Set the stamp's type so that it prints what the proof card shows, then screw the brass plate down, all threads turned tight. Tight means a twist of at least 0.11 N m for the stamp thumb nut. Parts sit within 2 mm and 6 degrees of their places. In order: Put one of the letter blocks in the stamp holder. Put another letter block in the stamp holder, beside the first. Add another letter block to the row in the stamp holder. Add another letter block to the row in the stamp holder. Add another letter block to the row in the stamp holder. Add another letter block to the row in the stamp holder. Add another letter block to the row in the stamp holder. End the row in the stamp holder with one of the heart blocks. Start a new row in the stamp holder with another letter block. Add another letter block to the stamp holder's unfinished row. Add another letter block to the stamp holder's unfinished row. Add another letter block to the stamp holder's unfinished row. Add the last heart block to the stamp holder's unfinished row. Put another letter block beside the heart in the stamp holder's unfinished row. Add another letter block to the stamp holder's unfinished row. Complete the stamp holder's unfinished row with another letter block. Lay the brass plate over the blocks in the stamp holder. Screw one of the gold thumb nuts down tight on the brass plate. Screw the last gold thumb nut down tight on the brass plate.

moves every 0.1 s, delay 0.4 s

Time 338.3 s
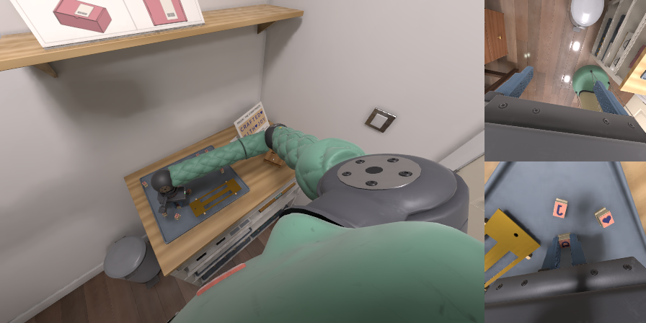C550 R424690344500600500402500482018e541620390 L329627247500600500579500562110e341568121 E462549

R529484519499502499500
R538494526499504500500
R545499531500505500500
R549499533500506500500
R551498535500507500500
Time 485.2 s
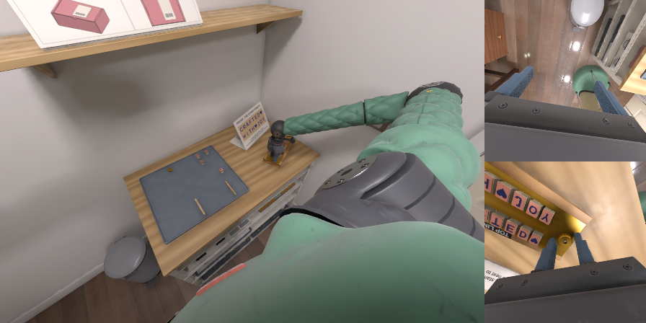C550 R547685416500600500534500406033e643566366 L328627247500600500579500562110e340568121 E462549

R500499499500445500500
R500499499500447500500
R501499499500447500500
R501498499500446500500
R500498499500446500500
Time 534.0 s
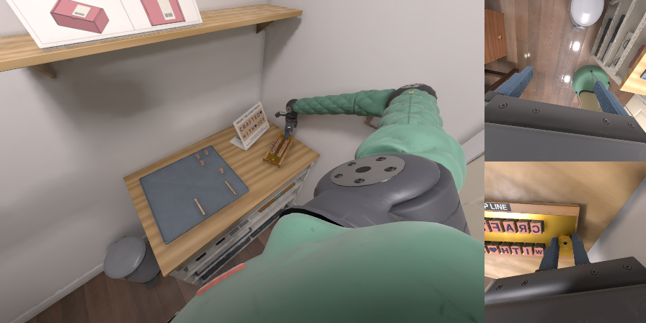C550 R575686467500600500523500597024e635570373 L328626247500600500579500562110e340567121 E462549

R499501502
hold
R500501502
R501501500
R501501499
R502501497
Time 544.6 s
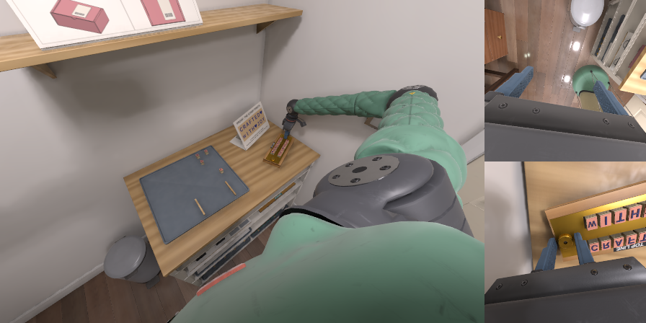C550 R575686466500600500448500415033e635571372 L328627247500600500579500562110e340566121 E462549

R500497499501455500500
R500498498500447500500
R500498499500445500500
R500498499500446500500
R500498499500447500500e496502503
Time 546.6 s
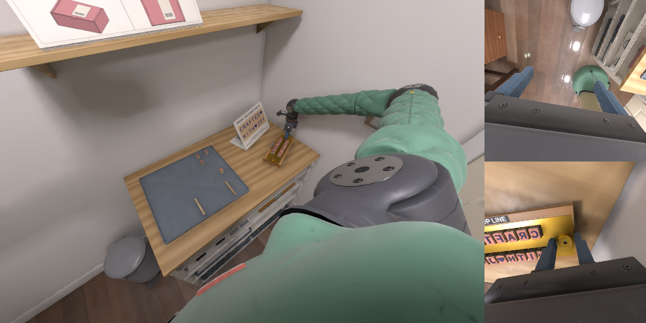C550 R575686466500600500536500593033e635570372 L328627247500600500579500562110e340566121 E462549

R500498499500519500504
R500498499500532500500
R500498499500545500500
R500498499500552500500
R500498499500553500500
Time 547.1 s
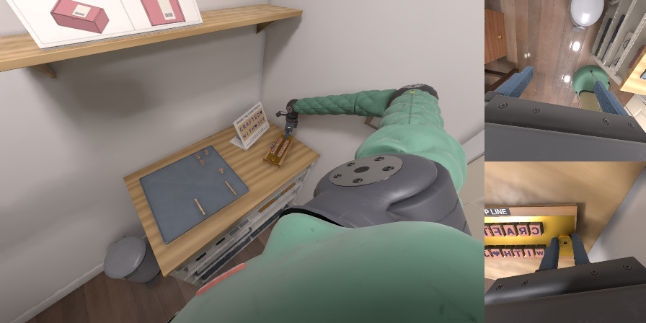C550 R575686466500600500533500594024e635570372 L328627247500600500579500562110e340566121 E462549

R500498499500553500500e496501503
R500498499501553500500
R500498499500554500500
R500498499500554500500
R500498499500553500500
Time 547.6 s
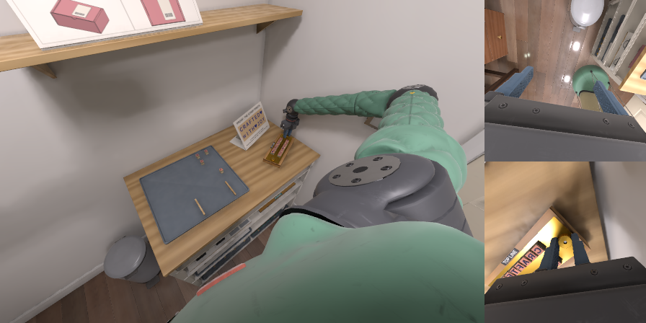C550 R575686466500600500592500540024e635571372 L328627247500600500579500562110e340566121 E462549

R500498499501553500500
R500498499501552500500
R500498499500554500500
R500498499500554500500e496502503
R500498499500553500500
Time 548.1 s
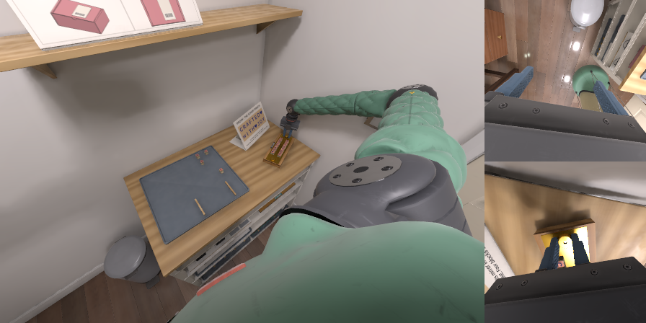C550 R575686466500600500582500443024e635571372 L328627247500600500579500562110e340566121 E462549

R500498499500551500500
R500498499501543500500
R500498499501532500500
R500498499500518500500
hold
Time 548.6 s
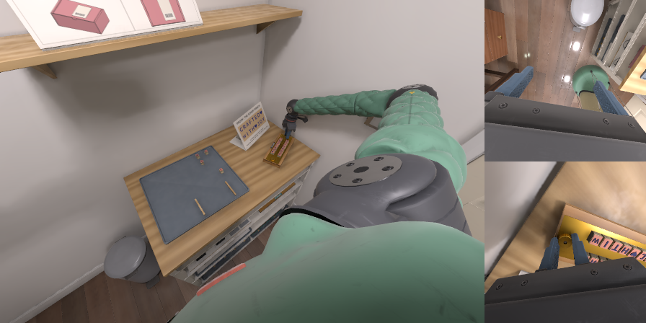C550 R575686466500600500496500400024e635571372 L328627247500600500579500562110e340566121 E462549

hold
R500498499500500500510
hold
hold
hold
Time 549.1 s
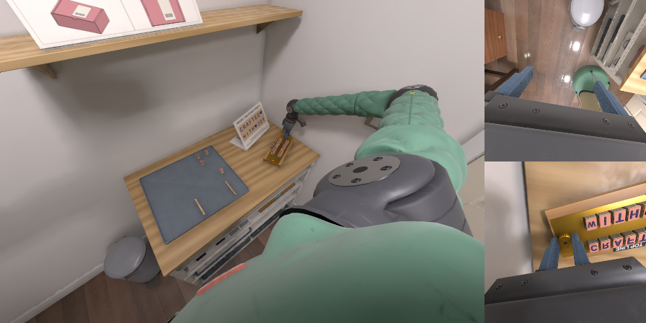C550 R575686466500600500448500415024e635571372 L328627247500600500579500562110e340566121 E462549

R500498499500499500500
R500498498500494500500
R500497498501487500500
R500497499501480500500
R499497499500474500500
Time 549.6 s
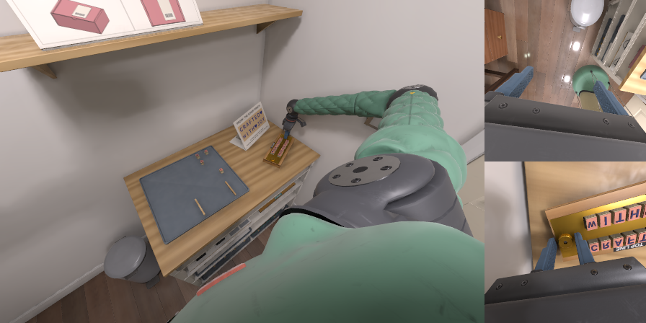C550 R575686466500600500448500415034e635571372 L328627247500600500579500562110e340566121 E462549

R499498499500463500500
R500498499500453500500
R500498498500448500500e496500504
R500498498500446500500
R500497499500445500500
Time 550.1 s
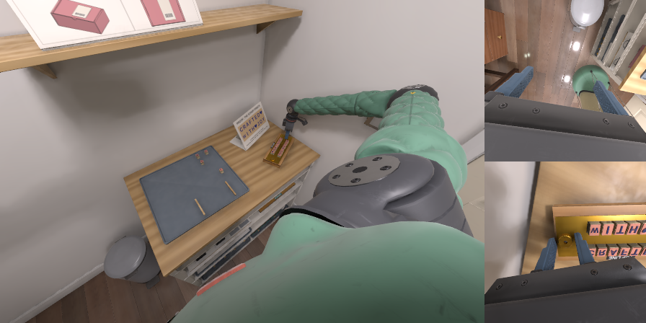C550 R575686466500600500474500403034e636571372 L328627247500600500579500562110e340566121 E462549

R501498498500445500500
R500498499500446500500
R500498499500446500500
R500498499501445500500
R500498499501446500500
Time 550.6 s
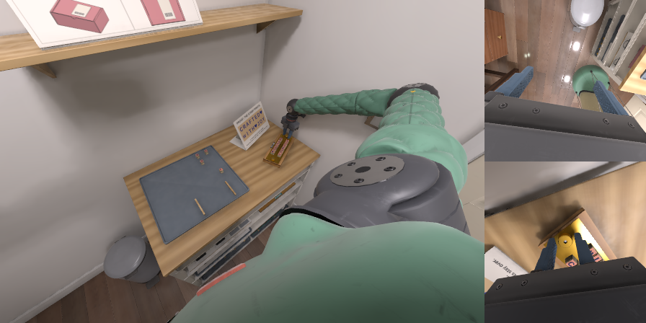C550 R575685466500600500564500424034e635570372 L328626247500600500579500562110e340566121 E462549

R500498499500446500500
R500498499500445499500
R500498498500447499500
R499498498500448500500e496502503
R499498499500457500500
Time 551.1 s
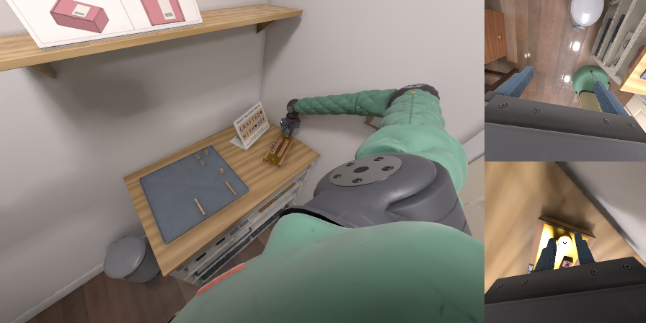C550 R575685466500600500599500515034e636570372 L328626247500600500579500562110e340566121 E462549

R500498499500467500484
R500498499500482500500
hold
R500498499501499500500
R500498498501501500500
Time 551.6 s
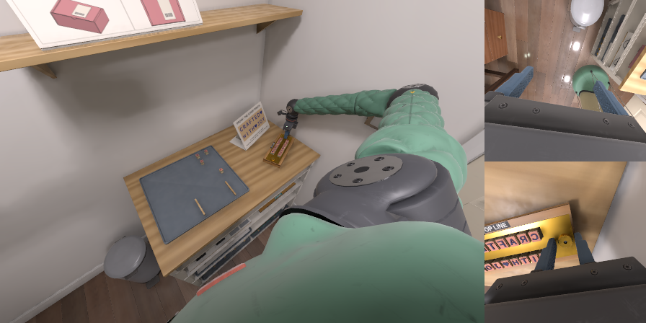C550 R575685466500600500545500590034e635570372 L328627247500600500579500562110e340566121 E462549

R500498498500511500500
R500498498500523500493
R500498498500537500500
R500498498500548500500
R500498498500552500500
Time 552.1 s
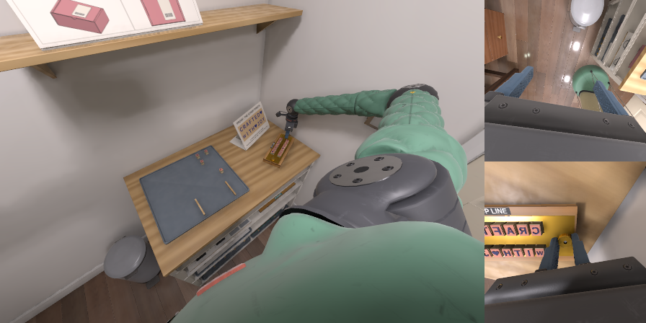C550 R575686466500600500530500595024e635570372 L328627247500600500579500562110e340566121 E462549

R500498498500554500500e496503503
R500498498500554500500
R500498498500554500500
R500498498500554500500
R500498498500553500500
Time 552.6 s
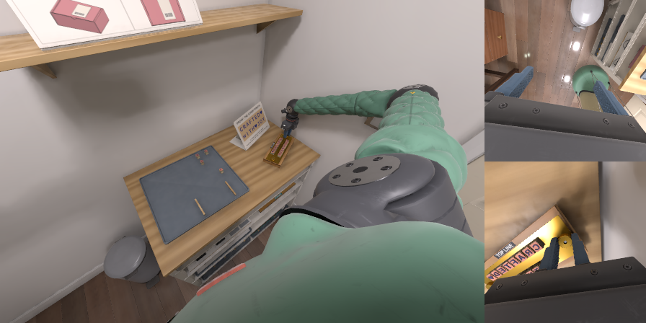C550 R575686466500600500585500553024e636571372 L328627247500600500579500562110e340566120 E462549

R500498498500553500500e496502503
R500498498500554500500
R500498498500553500500
R500498498500554500500
R500498498500554500500
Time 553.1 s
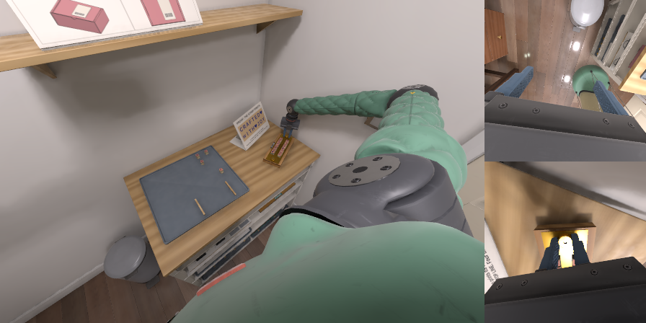C550 R575686466500600500590500457024e636571372 L328627247500600500579500562110e340566121 E462549

R500498498500554500500
R500498498500549500500
R500498499500541500500
R500498499500529500500e496502503
R500498499500514500500
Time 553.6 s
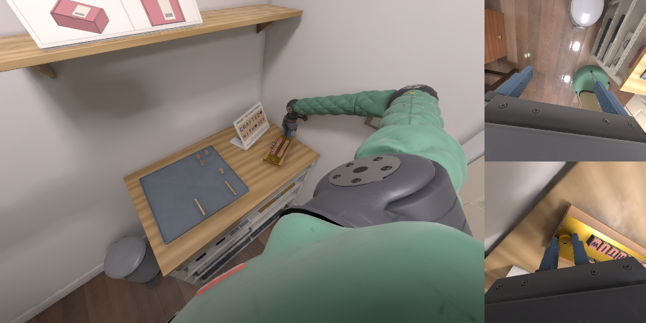C550 R575686466500600500510500400024e636571372 L328627247500600500579500562110e340566121 E462549

hold
hold
R500498499500500500510
R500498499500500500509
hold
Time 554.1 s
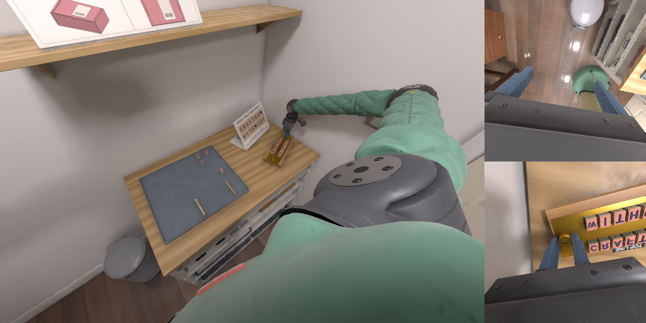C550 R575686466500600500449500414024e635570372 L328627247500600500579500562110e340566121 E462549

hold
hold
R500498498501495500500
R500497498501489500500
R500497499500482500500
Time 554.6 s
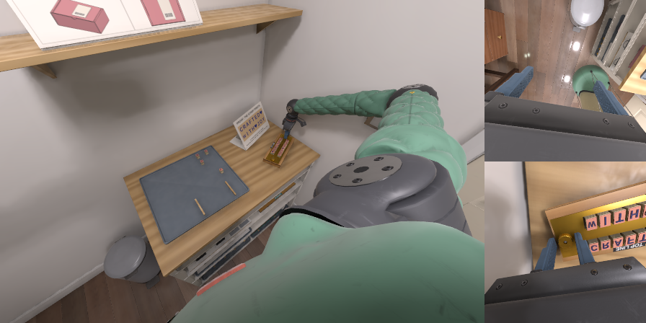C550 R575686466500600500448500415033e635570372 L328627247500600500579500562110e340566121 E462549

R499497499500476500500
R499498499500465500500
R500498499500454500500
R500498498500447500500
R500498498500446500500
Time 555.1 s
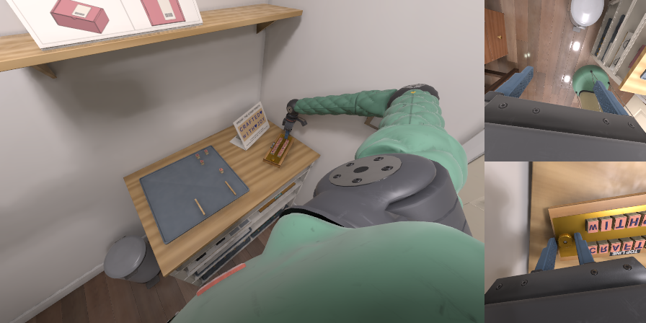C550 R575685466500600500462500408033e636570372 L328627247500600500579500562110e340566121 E462549

R500498499500446500500e496502503
R500498499500446500500
R500497499500446500500
R500498499500447500500
R500498499500446500500
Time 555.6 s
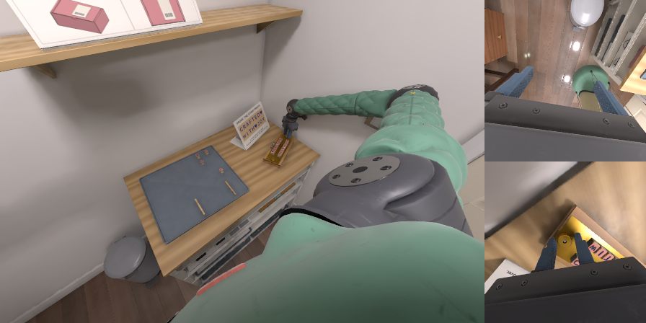C550 R575685466500600500544500410033e636571372 L328627247500600500579500562110e340566121 E462549

R500498498500446500500
R500498498500446500500
R500498499501446500500e495501505
R500498499501446500500
R500497499500446500500
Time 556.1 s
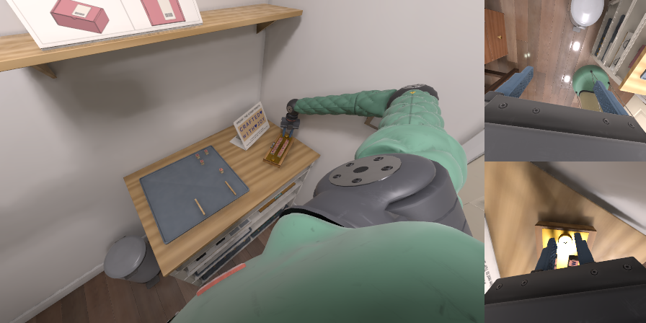C550 R575685466500600500600500491033e636570372 L328627247500600500579500562110e340566121 E462549

R500498498500454500500
R500498499500465500485
R500498499500479500500
hold
hold
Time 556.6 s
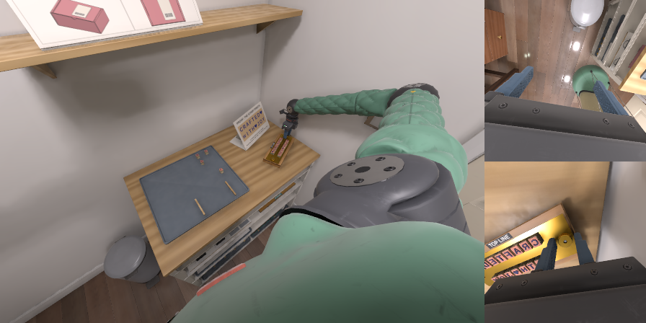C550 R575685466500600500560500580033e635570372 L328627247500600500579500562110e340566121 E462549

hold
R500498499501508500500
R500498499500520500493
R500498499500534500504
R500498499500546500500
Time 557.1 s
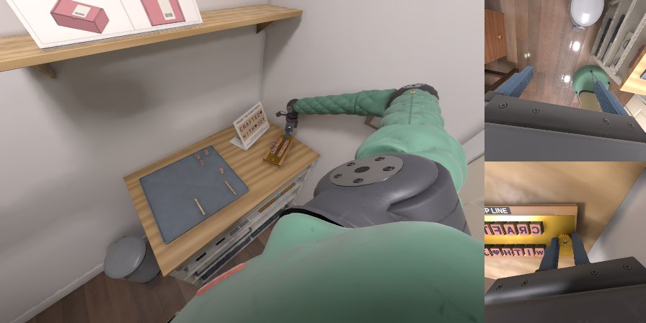C550 R575685466500600500529500596024e635570372 L328627247500600500579500562110e340566121 E462549

R500498499500552500500
R500498499500553500500
R500498499500553500500
R500498499500553500500e496502503
R500498499500554500500
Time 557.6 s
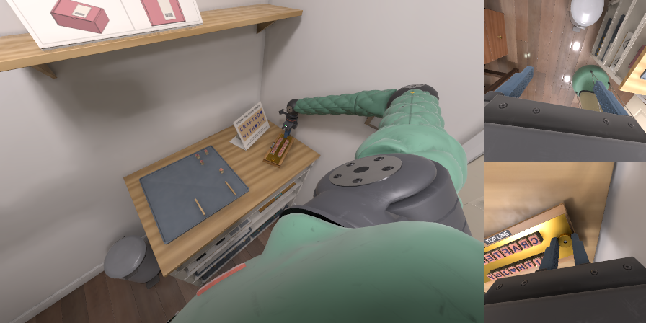C550 R575686466500600500571500571024e636570372 L328627247500600500579500562110e340566121 E462549

R500498499500553500500
R500498499500554500500
R500498499500553500500
R500498499500553500500
R500498499500554500500
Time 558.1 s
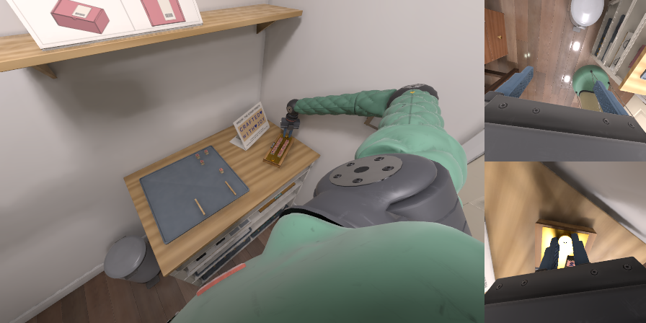C550 R575686466500600500598500479024e635570372 L328627247500600500579500562110e340566121 E462549

R500498499500552500500e497501502
R500498499500553499500
R500498499500553499500
R500498499500543500500
R500498499501531500500
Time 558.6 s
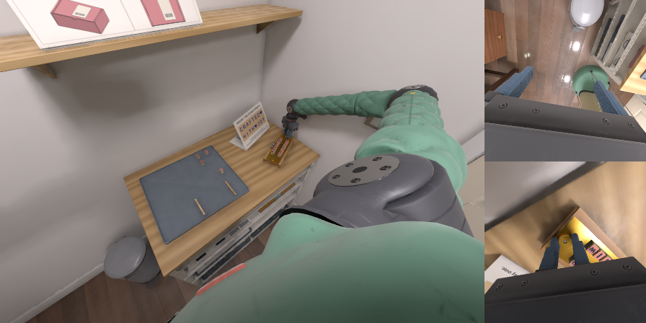C550 R575686466499600500534500406024e636571372 L328627247500600500579500562110e340566121 E462549

R500498499501517500500
hold
hold
R500498499500500500510
hold
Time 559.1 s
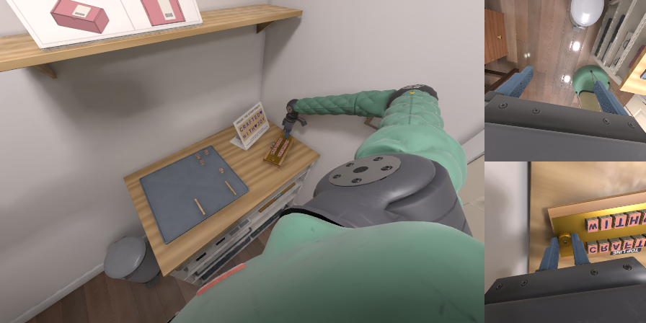C550 R575686466500600500452500412024e635571372 L328627247500600500579500562110e340566121 E462549

hold
hold
R500498498500498500500
R500498498500493500500
R500497499500487500500
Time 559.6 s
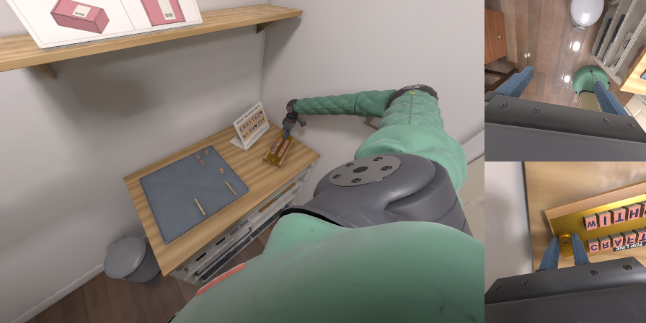C550 R575686466500600500448500415033e635571372 L328627247500600500579500562110e340566121 E462549

R500497499500480500500
R500498499500473500500
R500498499501462500500
R500498498501452500500
R500498498500448500500e495501505
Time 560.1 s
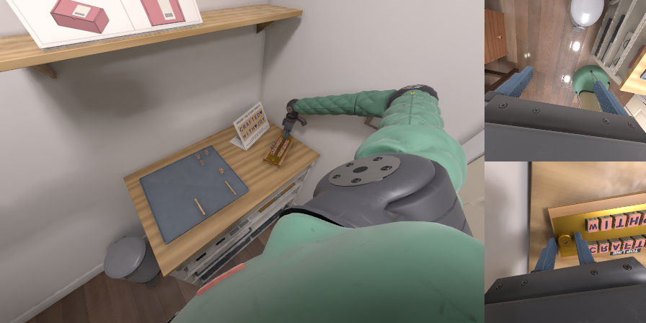C550 R575685466500600500461500408034e635571372 L328627247500600500579500562110e340566121 E462549

R500498498500445500500
R499497500500445500500
R500498499500446500500
R500498499500447500500
R500498498500446500500
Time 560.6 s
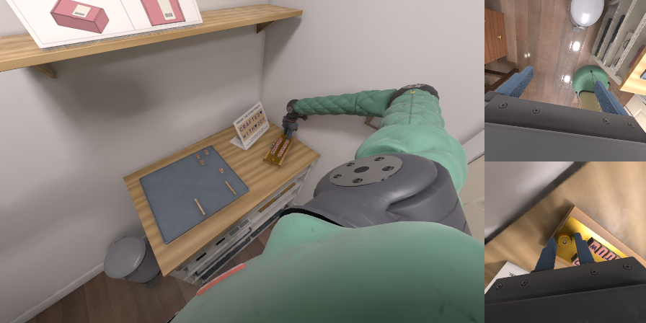C550 R575685466500600500541500409034e635570372 L328626247500600500579500562110e339566121 E462549

R500498498500446500500
R500498499500445500500
R500498499501447500500
R500498499501446500500
R500498499500445499500e495501504
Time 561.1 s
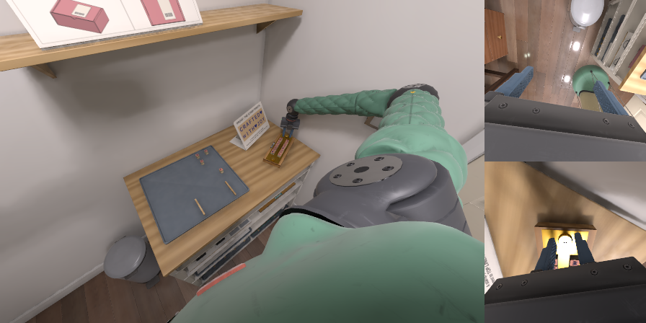C550 R575685466500600500599500487034e636570372 L328626247500600500579500562110e339566121 E462549

R500498499500448499500
R499498499500457500500
R500498498500470500484
R500498499500484500500
hold
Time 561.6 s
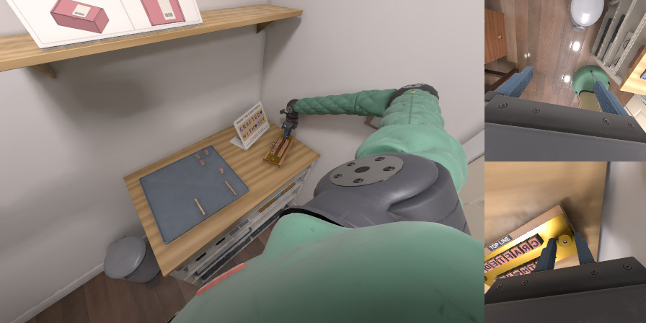C550 R575685466500600500563500578034e635570372 L328626247500600500579500562110e339566121 E462549

R500498499
R500498499500502500500
R500498499500512500493
R500498499500524500500
R500498499500537500500
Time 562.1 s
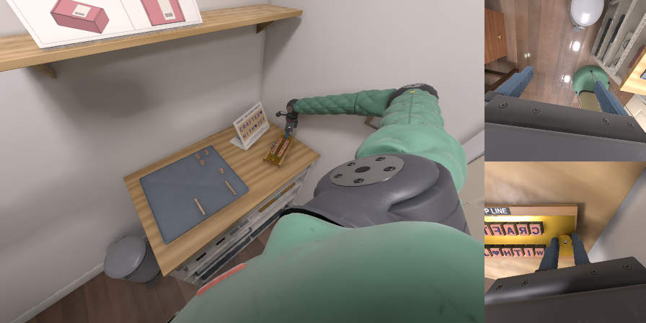C550 R575686466500600500529500596024e635570372 L328627247500600500579500562110e339566121 E462549

R500498499500548500500
R500498499500553500500
R500498499500553500500
R500498499500554500500
R500498499500553500500
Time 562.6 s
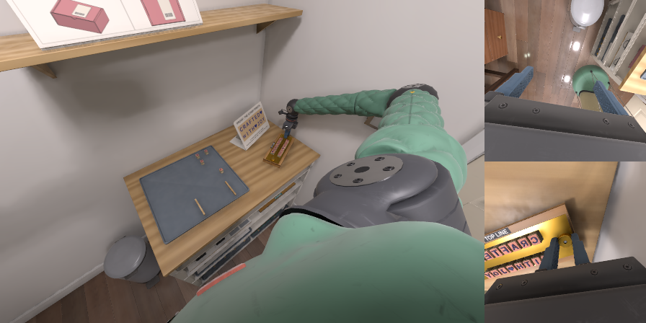C550 R575686466500600500567500574024e635570372 L328627247500600500579500562110e340566121 E462549

R500498499500554500500e496501503
R500498499501554500500
R500498499500554500500
R500498499500554500500
R500498499500553500500
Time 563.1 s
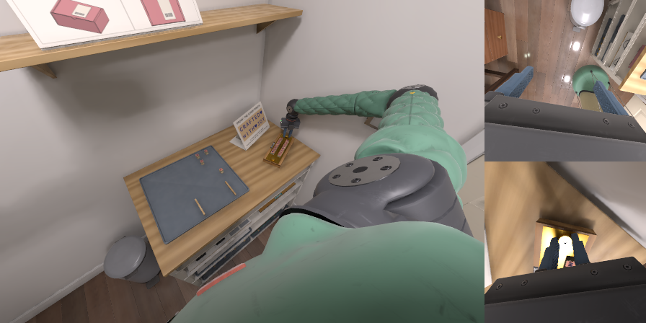C550 R575686466500600500599500483024e635571372 L328627247500600500579500562110e339566121 E462549

R500498499500553500500
R500498499500554500500
R500498499500552500500
R500498499500549500500
R500498499500539500500e495501505
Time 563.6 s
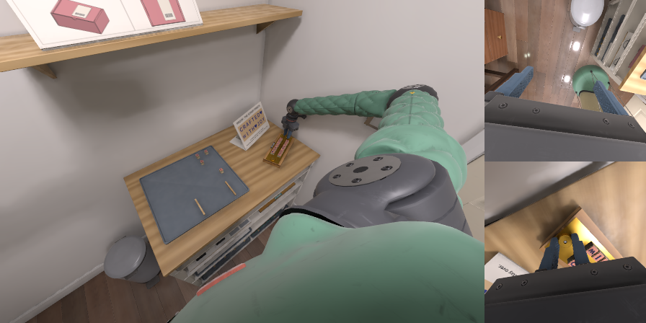C550 R575686466500600500537500407024e635571372 L328627247500600500579500562110e339566121 E462549

R500498499500527500500
R499498499500513500500
hold
R500498499500500500500
hold
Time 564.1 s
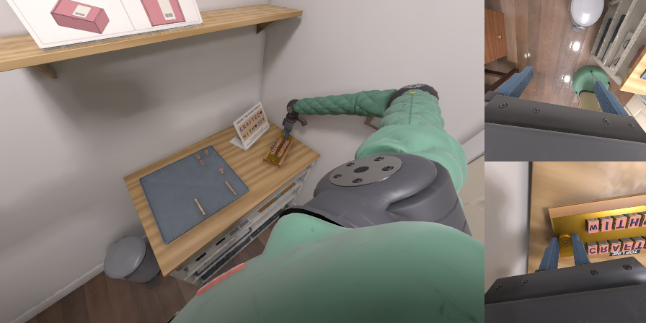C550 R575686466500600500454500411024e635570372 L328627247500600500579500562110e339566121 E462549

R500498499500500500510
R500498499500500500509
hold
hold
R500498499500497500500
R500498498500491500500
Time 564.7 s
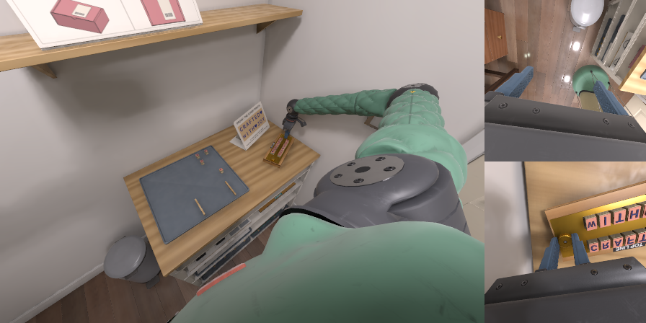C550 R575686466500600500448500415032e635570372 L328626247500600500579500562110e339566121 E462549

R499497498500485500500
R500497499500478500500
R500498499501470500500
R500499499501459500500
R500498499500451500500
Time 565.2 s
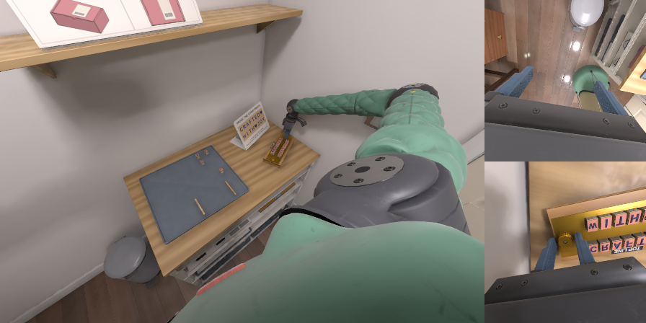C550 R575686466500600500456500410033e635570372 L328626247500600500579500562110e339566121 E462549

R500498498500447500500
R500498498500445500500
R500498499500445500500
R500498499500447500500
R500498499500446500500
